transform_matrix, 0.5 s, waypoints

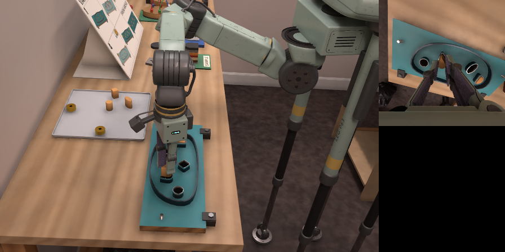R 638 279 73, 0 1 -100, 16 -99 -1, 16. Base. Camera 740 935 687, -17 -78 -60, -98 17 6
matrix: 0.988 0.156 -0.003 0.638 0.156 -0.988 0.011 0.279 -0.001 -0.011 -1.000 0.073; gripper: 0.016
base: 0.000 0.000 0.000

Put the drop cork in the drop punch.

matrix: 0.988 0.156 -0.003 0.638 0.156 -0.988 0.011 0.279 -0.001 -0.012 -1.000 0.061; gripper: 0.009
